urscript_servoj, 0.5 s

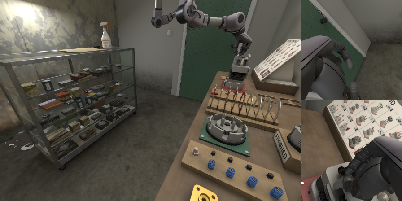R joints -13 6 102 -3 -53 16, 403 -322 1031, -1 0 -100, 98 -19 -1, 5, tips 14 35 123, 21 58 125, 5 53 125, -12 41 57, -27 39 52. L joints -5 14 126 10 -83 8, 430 315 1196, 0 0 -100, -100 0 0, 13, tips 15 -27 109, 23 -66 110, 5 -43 74, -11 -40 66, -27 -37 59. Torso joints 772. Base. Camera -475 -995 1143, 29 84 -46, 94 -33 1
servoj([-0.2347, 0.1040, 1.7849, -0.0561, -0.9308, 0.2720]) # right
rq_move(241) # right
set_thumb([0.014, 0.035, 0.123]) # right
set_index([0.021, 0.058, 0.125]) # right
set_middle([0.005, 0.053, 0.125]) # right
set_ring([-0.012, 0.041, 0.057]) # right
set_little([-0.027, 0.039, 0.052]) # right
servoj([-0.0942, 0.2446, 2.2005, 0.1804, -1.4501, 0.1477]) # left
rq_move(221) # left
set_thumb([0.015, -0.027, 0.109]) # left
set_index([0.023, -0.066, 0.110]) # left
set_middle([0.005, -0.043, 0.074]) # left
set_ring([-0.011, -0.040, 0.066]) # left
set_little([-0.027, -0.037, 0.059]) # left
set_torso([0.772])
set_base([0.000, 0.000, 0.0000])

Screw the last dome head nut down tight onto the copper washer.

servoj([-0.1130, -0.1012, 1.5931, -0.6926, -1.1843, 1.1736]) # right
rq_move(255) # right
set_thumb([0.017, 0.053, 0.117]) # right
set_index([0.020, 0.049, 0.121]) # right
set_middle([0.005, 0.045, 0.121]) # right
set_ring([-0.012, 0.042, 0.056]) # right
servoj([-0.0937, 0.2460, 2.2002, 0.1817, -1.4499, 0.1484]) # left
rq_move(220) # left
set_thumb([0.015, -0.027, 0.108]) # left
set_ring([-0.012, -0.040, 0.065]) # left
set_little([-0.027, -0.038, 0.059]) # left
set_base([0.000, 0.000, 0.0001])
